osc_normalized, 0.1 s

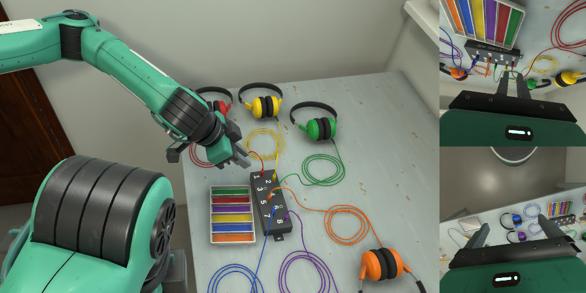R 547 -111 337, 0 0 -100, 0 100 0, 110. L 708 256 113, 59 5 -81, -8 100 0, 18. Camera 612 -236 764, 5 63 -77, 100 -8 0

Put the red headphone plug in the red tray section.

[0.000, 0.000, 0.000, 0.000, 0.000, 0.000, -1.00, 0.012, 0.002, -0.019, 0.000, 0.000, 0.000, 0.67]
